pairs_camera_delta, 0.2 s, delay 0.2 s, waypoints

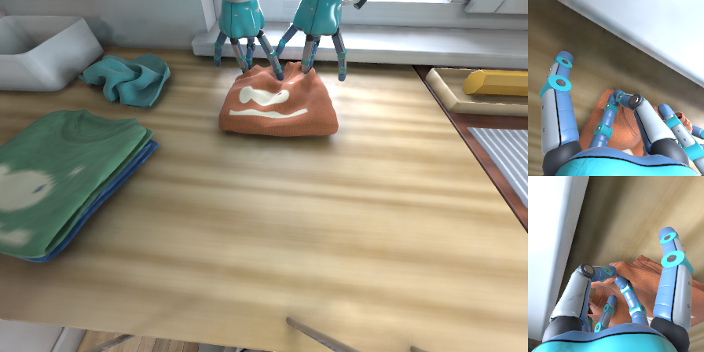R 94 -235 411, -1 49 87, -38 81 -45, 0, tips 0 -8 120, 76 0 122, 0 5 119, -75 0 122. L -40 -243 428, 2 49 87, 39 -81 44, 0, tips 0 4 124, 75 0 122, 0 -2 126, -81 0 119. Base. Head 0 56. Camera 239, 0 -56 -83

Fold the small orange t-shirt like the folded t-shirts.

R: position x=+5 y=-8 z=-12 rotation rx=+0.1 ry=-0.1 rz=+0.7 thumb thumb_x=+0 thumb_y=+23 thumb_z=-19 index index_x=+0 index_y=+0 index_z=+0 middle middle_x=+0 middle_y=-30 middle_z=-29 ring ring_x=+0 ring_y=+0 ring_z=+0 | L: position x=+0 y=-4 z=-15 rotation rx=+0.0 ry=-0.1 rz=+0.0 thumb thumb_x=+0 thumb_y=-34 thumb_z=-30 index index_x=+0 index_y=+0 index_z=+0 middle middle_x=+0 middle_y=+48 middle_z=-50 ring ring_x=+2 ring_y=+0 ring_z=+1 | base forward=-1 left=+0 turn_left=+0.0 | head pan=+0.0 tilt=-0.6
